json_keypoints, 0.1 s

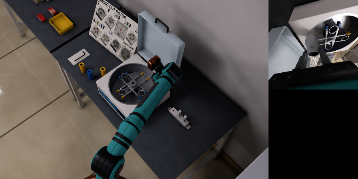R 417 639 237, -30 49 -82, -82 -57 -3, 39. Base. Camera 286 -316 1709, 0 51 -86, 99 -9 -5
{"arm": {"points": [453.1, 580.7, 335.5, 440.8, 655.7, 238.1, 392.6, 622.2, 236.1]}, "base": [0.0, 0.0, 0.000]}

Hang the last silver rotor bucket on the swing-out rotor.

{"arm": {"points": [410.7, 636.1, 327.5, 386.2, 706.7, 230.5, 348.2, 676.2, 230.1]}}
